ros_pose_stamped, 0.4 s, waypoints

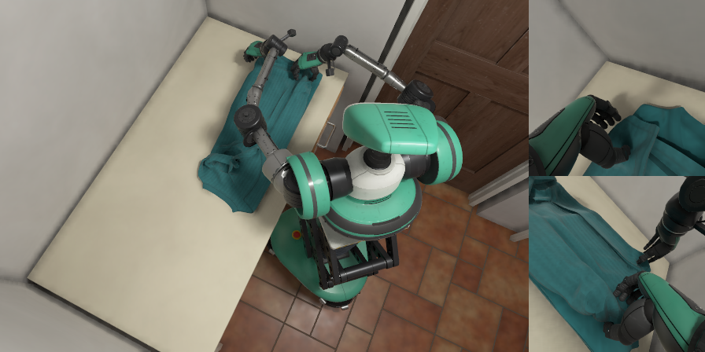R 585 4 864, -2 -1 -100, 43 90 -1, 46, tips 15 16 124, 21 77 125, 4 77 125, -13 78 121, -28 80 109. L 711 160 867, -2 0 -100, -89 -47 1, 44, tips 15 -17 124, 21 -77 126, 4 -76 125, -12 -77 122, -27 -78 110. Base. Camera -262 439 2187, 34 -11 -93, -27 -96 2
right_pose: {position: {x: 0.5850, y: 0.0037, z: 0.8636}, orientation: {x: -0.220, y: -0.975, z: 0.006, w: 0.007}}
right_gripper: {position: 0.0462}
right_thumb: {thumb_x: 0.0149, thumb_y: 0.0162, thumb_z: 0.1241}
right_index: {index_x: 0.0209, index_y: 0.0773, index_z: 0.1252}
right_middle: {middle_x: 0.0041, middle_y: 0.0775, middle_z: 0.1250}
right_ring: {ring_x: -0.0126, ring_y: 0.0777, ring_z: 0.1213}
right_little: {little_x: -0.0278, little_y: 0.0801, little_z: 0.1094}
left_pose: {position: {x: 0.7109, y: 0.1598, z: 0.8666}, orientation: {x: 0.856, y: -0.517, z: -0.009, w: 0.003}}
left_gripper: {position: 0.0444}
left_thumb: {thumb_x: 0.0151, thumb_y: -0.0171, thumb_z: 0.1243}
left_index: {index_x: 0.0213, index_y: -0.0767, index_z: 0.1255}
left_middle: {middle_x: 0.0039, middle_y: -0.0764, middle_z: 0.1251}
left_ring: {ring_x: -0.0124, ring_y: -0.0769, ring_z: 0.1215}
left_little: {little_x: -0.0271, little_y: -0.0784, little_z: 0.1096}
base: {forward: 0.0000, left: 0.0000, turn_left: 0.000}

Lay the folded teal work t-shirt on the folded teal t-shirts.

right_pose: {position: {x: 0.5726, y: 0.0090, z: 0.9260}, orientation: {x: -0.281, y: -0.960, z: -0.003, w: 0.005}}
right_gripper: {position: 0.0463}
right_thumb: {thumb_x: 0.0148, thumb_y: 0.0156, thumb_z: 0.1240}
right_index: {index_x: 0.0209, index_y: 0.0772, index_z: 0.1252}
right_middle: {middle_x: 0.0041, middle_y: 0.0777, middle_z: 0.1249}
right_ring: {ring_x: -0.0127, ring_y: 0.0782, ring_z: 0.1218}
right_little: {little_x: -0.0277, little_y: 0.0802, little_z: 0.1094}
left_pose: {position: {x: 0.7047, y: 0.1681, z: 0.9277}, orientation: {x: 0.825, y: -0.566, z: -0.005, w: -0.003}}
left_gripper: {position: 0.0440}
left_thumb: {thumb_x: 0.0151, thumb_y: -0.0175, thumb_z: 0.1242}
left_index: {index_x: 0.0215, index_y: -0.0765, index_z: 0.1256}
left_middle: {middle_x: 0.0041, middle_y: -0.0764, middle_z: 0.1253}
left_ring: {ring_x: -0.0129, ring_y: -0.0772, ring_z: 0.1214}
left_little: {little_x: -0.0270, little_y: -0.0786, little_z: 0.1095}
base: {forward: 0.0001, left: -0.0001, turn_left: 0.000}
